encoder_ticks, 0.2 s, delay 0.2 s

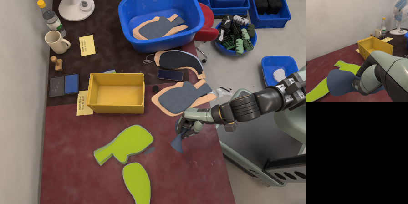R joints -56 94 13 13 -18 -42 78, 397 500 182, 1 67 -74, 100 0 0, 0, tips 16 42 122, 17 54 124, 7 45 63, -10 43 56. Torso joints 528. Camera 370 682 911, 24 -28 -93, -80 -60 -2
1409,3114,13,13,1845,1568,2940,0,16,42,122,17,54,124,7,45,63,-10,43,56,528

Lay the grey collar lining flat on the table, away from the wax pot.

1372,3000,13,13,2017,1704,2730,0,21,77,100,25,18,100,6,45,63,-10,42,56,528
